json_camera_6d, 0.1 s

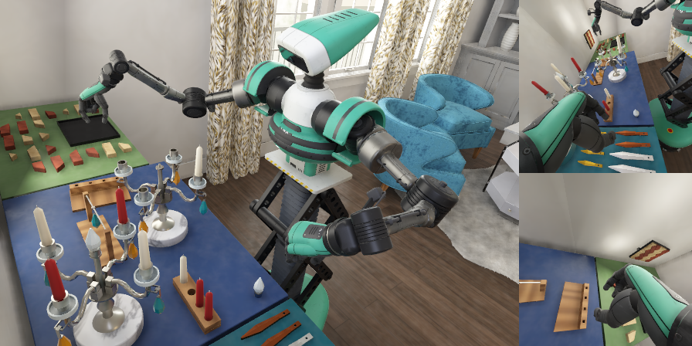R -562 -184 1242, -5 85 53, -100 -1 -7, 24, tips 15 20 125, 15 73 125, 7 43 74, -10 40 66, -21 40 59. L 97 175 769, 0 68 74, 86 38 -35, 14, tips 16 -26 124, 15 -67 125, 6 -43 74, -10 -40 66, -21 -39 59. Base. Camera 891, 9 -85 -52
{"right": {"position": [-0.562, -0.184, 1.242], "rotation": [0.059, 0.528, -0.847, -0.997, -0.008, -0.075], "gripper": 0.024, "thumb": [0.015, 0.020, 0.125], "index": [0.015, 0.073, 0.125], "middle": [0.007, 0.043, 0.074], "ring": [-0.010, 0.040, 0.066], "little": [-0.021, 0.040, 0.059]}, "left": {"position": [0.097, 0.175, 0.769], "rotation": [0.516, -0.631, 0.580, 0.857, 0.381, -0.347], "gripper": 0.014, "thumb": [0.016, -0.026, 0.124], "index": [0.015, -0.067, 0.125], "middle": [0.006, -0.043, 0.074], "ring": [-0.010, -0.040, 0.066], "little": [-0.021, -0.039, 0.059]}, "base": [0.000, 0.000, 0.000]}

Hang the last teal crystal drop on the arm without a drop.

{"right": {"position": [-0.562, -0.184, 1.241], "rotation": [0.059, 0.529, -0.847, -0.997, -0.008, -0.075], "gripper": 0.023, "thumb": [0.015, 0.019, 0.125], "index": [0.015, 0.073, 0.125], "middle": [0.006, 0.044, 0.074], "ring": [-0.010, 0.040, 0.066], "little": [-0.021, 0.040, 0.059]}, "left": {"position": [0.097, 0.176, 0.768], "rotation": [0.516, -0.631, 0.579, 0.857, 0.382, -0.346], "gripper": 0.013, "thumb": [0.015, -0.026, 0.124], "index": [0.015, -0.067, 0.125], "middle": [0.007, -0.043, 0.074], "ring": [-0.010, -0.040, 0.065], "little": [-0.022, -0.039, 0.059]}, "base": [0.006, -0.036, -0.005]}
